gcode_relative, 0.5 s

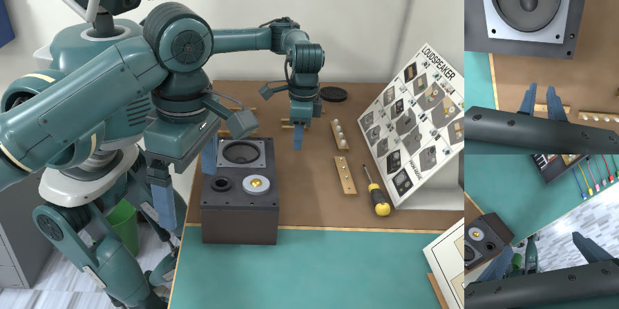R 381 -313 309, 0 0 -100, 0 -100 0, 110. L 430 134 132, 0 0 -100, -20 98 0, 20. Base. Camera 591 -676 656, -31 76 -57, 93 38 0

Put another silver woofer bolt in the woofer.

T2 G91 G1 X52.4 Y25.7 Z-13.8 A-0.4 B0.6 C53.7 S20.0
